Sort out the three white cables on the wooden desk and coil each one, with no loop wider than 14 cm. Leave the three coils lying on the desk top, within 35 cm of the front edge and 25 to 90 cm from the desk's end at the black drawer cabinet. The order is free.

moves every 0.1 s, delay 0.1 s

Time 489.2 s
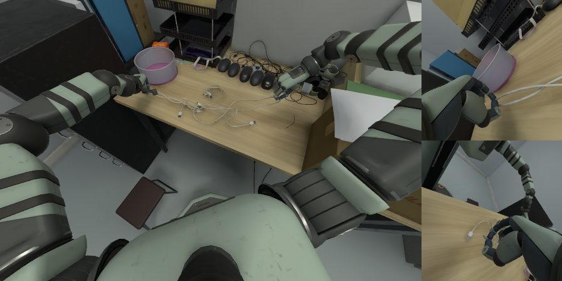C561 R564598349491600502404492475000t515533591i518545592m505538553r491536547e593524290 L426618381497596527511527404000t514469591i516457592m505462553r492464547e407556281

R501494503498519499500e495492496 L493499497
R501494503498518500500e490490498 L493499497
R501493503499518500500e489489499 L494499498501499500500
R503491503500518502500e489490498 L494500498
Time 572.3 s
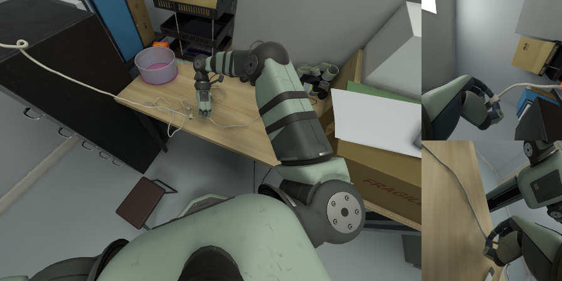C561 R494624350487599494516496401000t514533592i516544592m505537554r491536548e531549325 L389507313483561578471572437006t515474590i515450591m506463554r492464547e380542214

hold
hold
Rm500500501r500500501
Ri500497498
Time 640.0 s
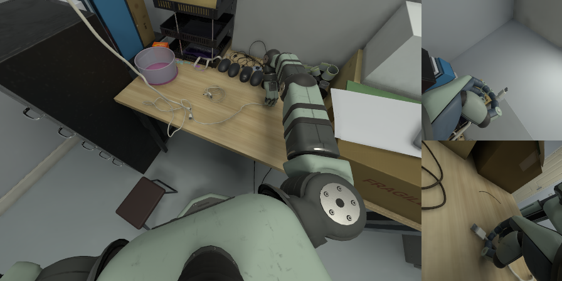C561 R572632375500600499516499401000t515530591i516543592m506538553r491536547e561570329 L445465305579468553556500417000t514469591i517457592m505463553r492463547e387529230

Rt502514492i503487490
Rt500504501i500498500m500499502r500499502
Rt499486508i498518507m500498506r501498505
Rt498475509i497530509m500499505r500499505
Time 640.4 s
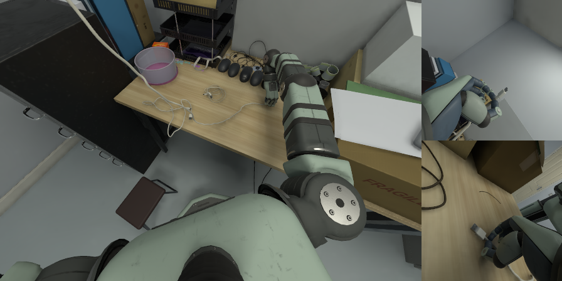C561 R572632375500600499516499401000t515530592i516544593m506536555r491535549e561570329 L445465305579468553556500417000t514469591i517457592m505463553r492463547e387529230

Rt497469508i497534508m500500505r500499505
Rt496468504i497537503m500501505r500500504
Rt496471500i498532499
Rt497474498i499525497r500500502
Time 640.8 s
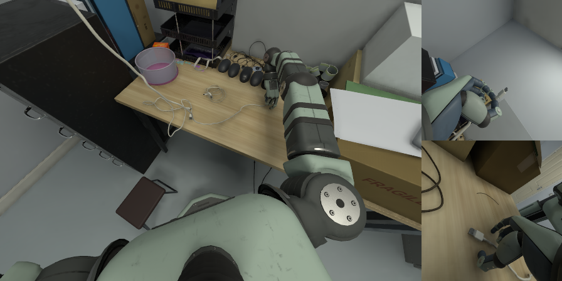C561 R572630375500600499516499401034t512510599i513576600m506536561r492534554e561570330 L445465305579468553556500417000t514469591i517457592m505463553r492463547e387529231

Rt499476498i500505499
Rt502480498i500491502
Rt504487498i500486502
Rt504496500i500486503 L502499501
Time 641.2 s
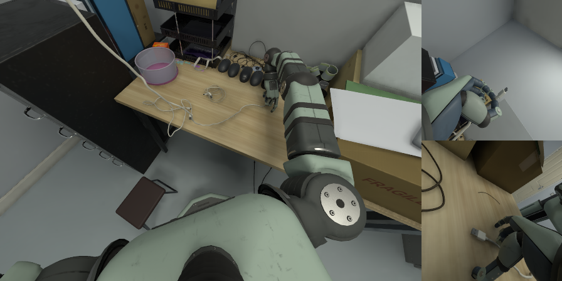C561 R572631375500600500516500401063t508488597i512590598m506537562r491534555e561569330 L445465306579468553556500417000t514469591i517457592m505463553r492463547e387529231

Rt506500501i501484503
Rt506503501i501483503
Rt508506501i501482502
Rt507509501i501481502
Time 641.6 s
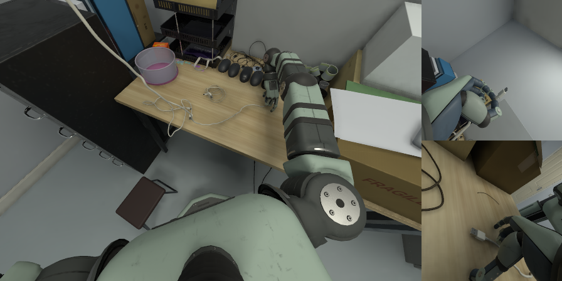C561 R572631375500600498516499401062t510487598i512585599m506537562r491534556e561570330 L445465305579468553556500417000t514469591i517457592m505463553r492463547e387529231

Rt507511501i501482502
Rt506513501i502483501
R502510499t504513501i502484501
R502510499t502510500
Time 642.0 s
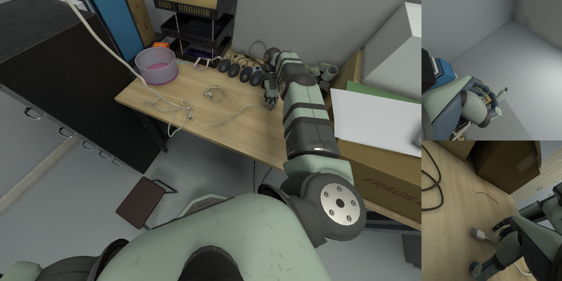C561 R572630375500600499516499401047t516496599i513575600m506537562r491534556e561570330 L445465305579468553556500417000t514469591i517457592m505463553r492463547e387529231

Rt500507500
R502509498i501491501
R502507499t499502501i501493501
R502505499t499501501i501494501
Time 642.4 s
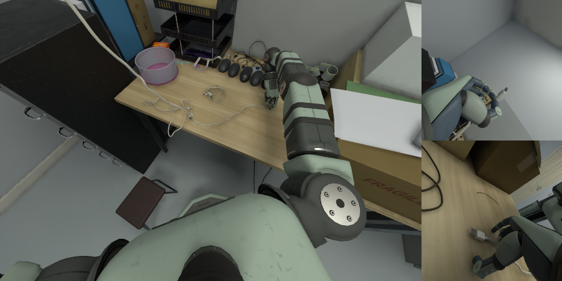C561 R572630375500600498516499401041t515502599i512572601m506537562r491534556e561569330 L445465305579468553556500417000t514469591i517457592m505463553r492463547e387529231

R501503499500501500500t498500501i501495501
R501500498500504500500t498499501i501498501
R500497498501507500500t498499500i501500500
R498495498501508500500t498500500i501502500
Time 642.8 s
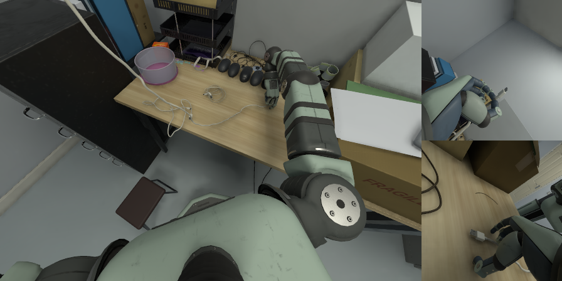C561 R572630374500600498512498401039t514501600i513570602m506537562r491534556e561568329 L445465305579468553556500417000t514469591i517457592m505463553r492463547e387529230

R498493497501507500500t499500500i500505499
R499495497501504500500i499506499
Ri499506499
hold
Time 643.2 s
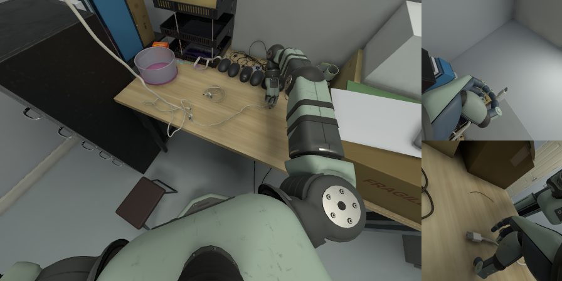C561 R571628374500600500504500400043t512501600i513576601m506537562r491534556e562565328 L446465305579468553556500417000t514469591i517457592m505463553r492463547e387529230

hold
hold
hold
hold
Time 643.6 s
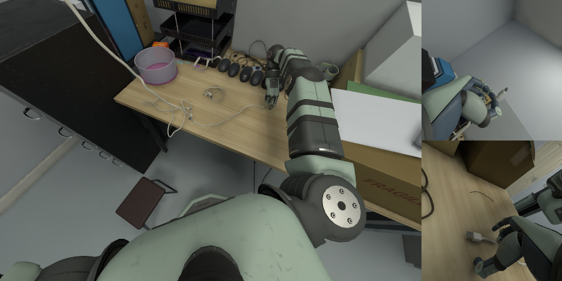C561 R571628374500600500504500400044t512501600i513578601m506537562r491534556e562565328 L445465305579468553556500417000t514469591i517457592m505463553r492463547e387529230

hold
hold
hold
hold
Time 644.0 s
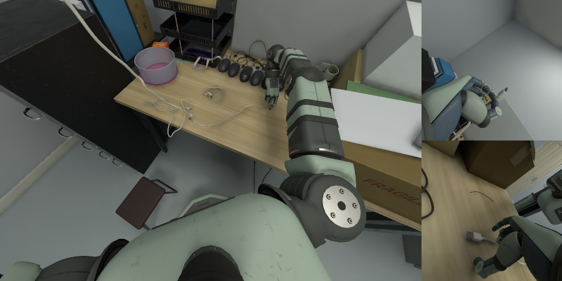C561 R571628374500600500504500400044t512501600i513578601m506537562r491534556e562565328 L445465305579468553556500417000t514469591i517457592m505463553r492463547e387529230

hold
R497497496500508499500
R494495494499515498500
R493494493499518498500
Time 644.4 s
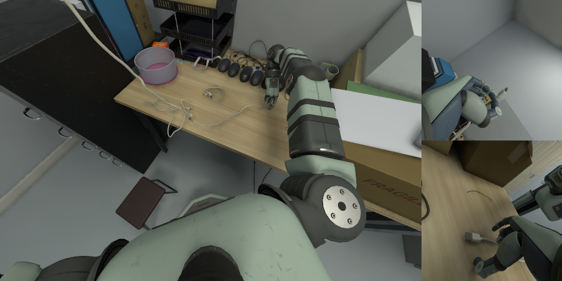C561 R570627373501600499493499400044t512501600i513578601m506537562r491534556e563563328 L445465305579468553556500417000t514469591i517457592m505463553r492463547e387529230

R494495492499518498500
R494495493499517498500
R494495493499517498500
R493495493499518498500
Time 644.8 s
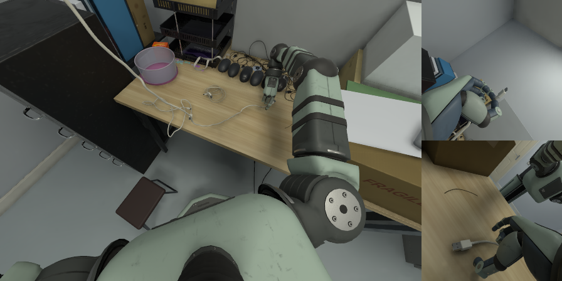C561 R567626371504600497467499405044t512501600i513578601m506537562r491534556e565558327 L446465305579468553556500417000t514469591i517457592m505463553r492463547e387529230

R493494493499518498500
R494494493499518498500
R494495494499516498500
R496497496500510498500
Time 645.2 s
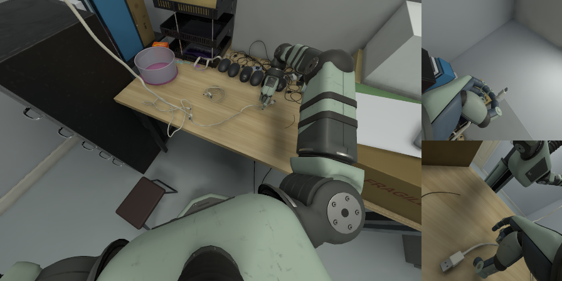C561 R565624368506600494444499417044t512501600i513578601m506537562r491534556e568552324 L446465305579468553556500417000t514469591i517457592m505463553r492463547e387529230

hold
R500499498
hold
hold
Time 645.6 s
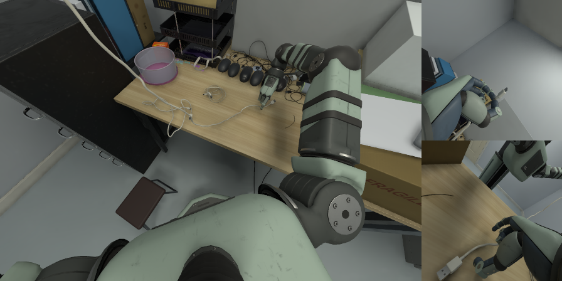C561 R564624368507600494441499419044t512501600i513578601m506537562r491534556e569551324 L445465305579468553556500417000t514469591i517457592m505463553r492463547e387529230

R500499499
Rt500499501i500502501m499500503r500500501
Rt501496503i502506503m499501517r500499511
Rt500491504i503508504m498518535r499506532
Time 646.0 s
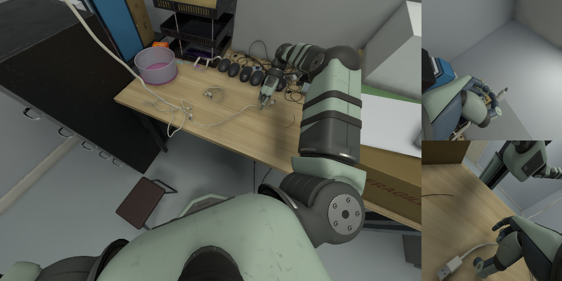C561 R564623368507600494442499419046t513500601i513580602m505536567r492533558e569551324 L445465305579468553556500417000t514469591i517457592m505463553r492463547e387529230

Rt502491503i504506504m498546539r498537545
Ri503505501m499546526r498552536
Rt500496500i502503500m500534509
Rm500518500r500522502
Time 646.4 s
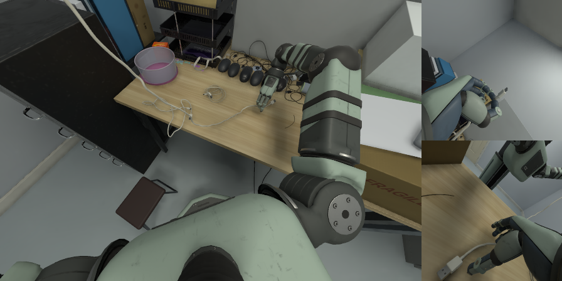C561 R564624368507600494442499419081t514491604i517589604m503581606r489577604e569551324 L445465305579468553556500417000t514469591i517457592m505463553r492463547e387529230

Rr500512498
Rr500508498
hold
hold
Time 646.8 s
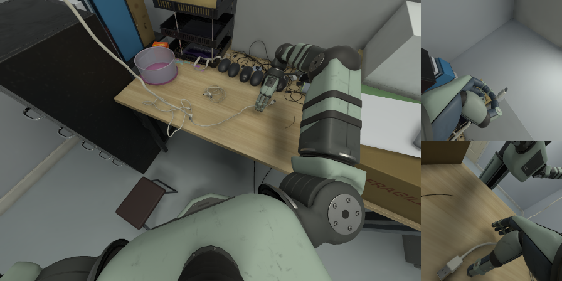C561 R564624368507600494442499419081t513489603i518589604m503589605r489589602e569551324 L445465305579468553556500417000t514469591i517457592m505463553r492463547e387529230

Rr500501500
hold
hold
hold
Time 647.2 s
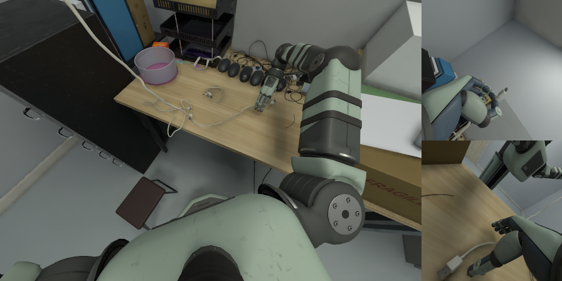C561 R564624368507600494442499419081t513489603i518589604m503590605r489590602e569551324 L445465305579468553556500417000t514469591i517457592m505463553r492463547e387529230

hold
hold
hold
hold
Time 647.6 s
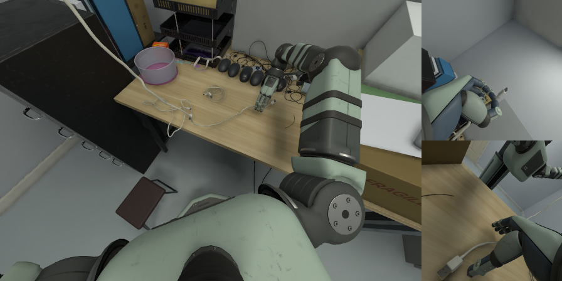C561 R564624368507600494442499419081t513489603i518589604m503590605r489590602e569551324 L445465305579468553556500417000t514469591i517457592m505463553r492463547e387529230

hold
hold
hold
hold
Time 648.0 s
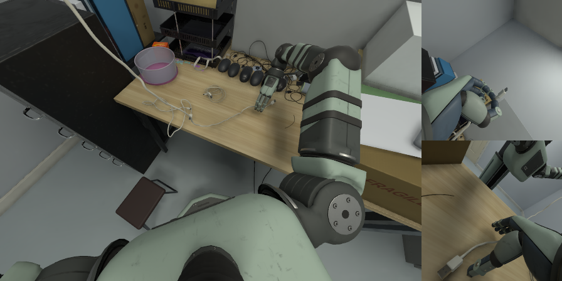C561 R564624368507600494442499419081t513489603i518589604m503590605r489590602e569551324 L445465305579468553556500417000t514469591i517457592m505463553r492463547e387529230

hold
hold
hold
hold
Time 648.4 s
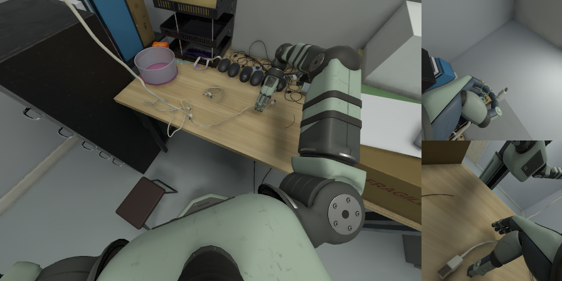C561 R564624368507600494442499419081t513489603i518589604m503590605r489590602e569551324 L445465305579468553556500417000t514469591i517457592m505463553r492463547e387529230

hold
hold
hold
hold
